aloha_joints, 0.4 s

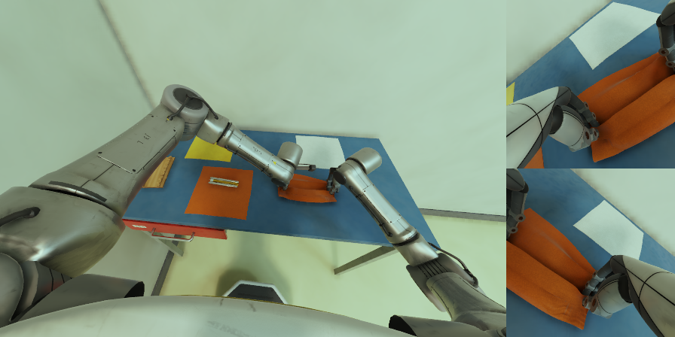R joints 20 36 -25 109 32 -93 37, 567 -295 156, -34 -1 -94, 94 1 -34, 0, tips 18 45 133, 25 60 135, 6 59 134, -11 56 131. L joints 86 18 -108 95 62 -59 109, 567 -88 157, -35 -1 -94, -94 -1 35, 0, tips 18 -45 133, 25 -60 135, 7 -59 134, -11 -57 131. Torso joints 847. Base. Head 6 50. Camera 133 6 793, 64 7 -77, 11 -99 0
[1.499, 0.311, -1.890, 1.658, 1.082, -1.025, 1.898, 0.00, 0.018, -0.045, 0.133, 0.025, -0.060, 0.135, 0.007, -0.059, 0.134, -0.011, -0.057, 0.131, 0.346, 0.630, -0.445, 1.908, 0.558, -1.630, 0.641, 0.00, 0.018, 0.045, 0.133, 0.025, 0.060, 0.135, 0.006, 0.059, 0.134, -0.011, 0.056, 0.131, 0.847, 0.000, 0.000, 0.000, 0.106, 0.874]

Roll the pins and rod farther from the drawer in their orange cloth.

[1.499, 0.311, -1.890, 1.658, 1.082, -1.025, 1.898, 0.15, 0.016, -0.035, 0.135, 0.025, -0.066, 0.136, 0.007, -0.066, 0.136, -0.011, -0.066, 0.131, 0.345, 0.630, -0.445, 1.908, 0.558, -1.630, 0.640, 0.14, 0.016, 0.034, 0.134, 0.025, 0.066, 0.135, 0.006, 0.066, 0.136, -0.011, 0.066, 0.131, 0.847, 0.000, 0.000, 0.000, 0.107, 0.874]
